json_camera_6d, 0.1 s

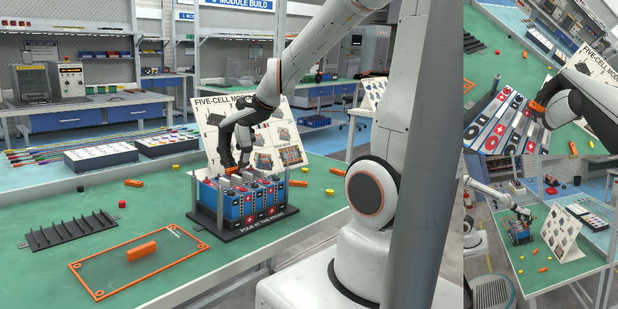R 10 35 970, -1 95 30, -65 -24 72, 18, tips 21 45 177, 32 84 178, 9 84 177, -15 60 80, -31 59 72. Base. Camera 438, 1 -95 -30
{"arm": {"position": [0.010, 0.035, 0.970], "rotation": [-0.762, 0.187, -0.620, -0.647, -0.239, 0.724], "gripper": 0.018, "thumb": [0.021, 0.045, 0.177], "index": [0.032, 0.084, 0.178], "middle": [0.009, 0.084, 0.177], "ring": [-0.015, 0.060, 0.080], "little": [-0.031, 0.059, 0.072]}, "base": [0.000, 0.000, 0.000]}

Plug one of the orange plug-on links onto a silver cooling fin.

{"arm": {"position": [0.011, 0.033, 0.968], "rotation": [-0.762, 0.188, -0.620, -0.647, -0.239, 0.724], "gripper": 0.026, "thumb": [0.021, 0.040, 0.177], "index": [0.032, 0.090, 0.178], "middle": [0.009, 0.090, 0.178], "ring": [-0.015, 0.058, 0.083], "little": [-0.031, 0.058, 0.074]}, "base": [0.000, 0.000, 0.000]}
